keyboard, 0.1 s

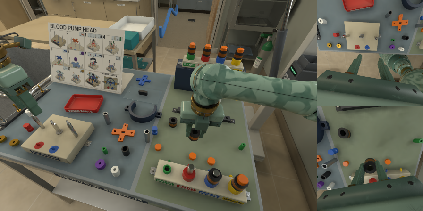R 117 414 288, -1 100 2, 99 1 -11, 31. L -336 282 277, 0 100 0, 91 0 -43, 47. Base. Head 5 45. Camera 1365, 0 71 71, 100 0 0

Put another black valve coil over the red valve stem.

R> a5 r9 s22 q4 x10
